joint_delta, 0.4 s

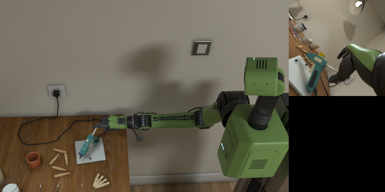R joints -1 33 89 2 8, 596 -370 126, 80 -24 -55, 60 33 73, 49, tips 15 3 125, 15 91 125, 6 43 72, -10 40 65. Torso joints 691. Camera 544 736 1400, -10 -72 -69, -99 8 6

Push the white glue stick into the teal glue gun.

R484474546468293503t500497500i500502500m500500502r500500500
